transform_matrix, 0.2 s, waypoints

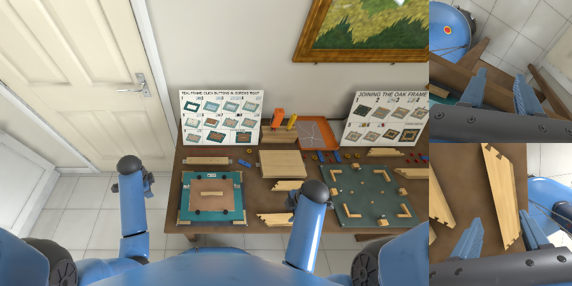R 306 -308 82, 0 0 -100, -100 -3 0, 58. L 401 288 72, 0 0 -100, 94 34 0, 45. Base. Head 0 55. Camera 102 0 856, 57 0 -82, 0 -100 0
right matrix: 0.032 -1.000 0.000 0.306 -0.999 -0.032 -0.003 -0.308 0.003 0.000 -1.000 0.082; gripper: 0.058
left matrix: -0.343 0.939 0.000 0.401 0.939 0.343 -0.001 0.288 -0.001 -0.001 -1.000 0.072; gripper: 0.045
base: 0.000 0.000 0.000
head: -0.001 0.959

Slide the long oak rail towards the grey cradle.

right matrix: 0.033 -0.999 -0.003 0.312 -0.999 -0.033 0.000 -0.309 -0.001 0.003 -1.000 0.099
left matrix: -0.343 0.939 0.000 0.401 0.939 0.343 -0.003 0.288 -0.003 -0.001 -1.000 0.072
head: -0.004 0.960
